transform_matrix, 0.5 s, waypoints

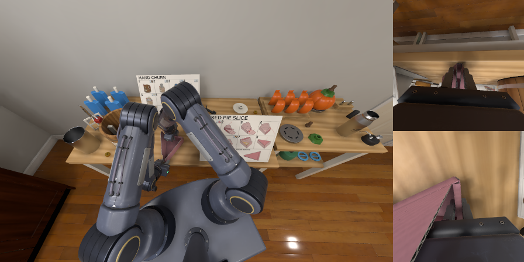R 512 -32 35, 16 -10 -98, 82 -54 19, 15. L 371 59 26, 59 -37 -72, 52 85 0, 23. Base. Camera 40 -23 781, 52 -18 -83, -33 -94 0
right matrix: 0.548 0.821 0.158 0.512 0.836 -0.538 -0.103 -0.032 0.001 0.189 -0.982 0.035; gripper: 0.015
left matrix: -0.613 0.525 0.591 0.371 0.376 0.851 -0.366 0.059 -0.695 -0.002 -0.719 0.026; gripper: 0.023
base: 0.000 0.000 0.000

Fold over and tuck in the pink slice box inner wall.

right matrix: 0.539 0.837 0.090 0.511 0.842 -0.536 -0.058 -0.031 0.000 0.107 -0.994 0.023
left matrix: -0.605 0.525 0.599 0.374 0.373 0.851 -0.369 0.055 -0.703 0.000 -0.711 0.026; gripper: 0.022
base: 0.000 0.000 0.001
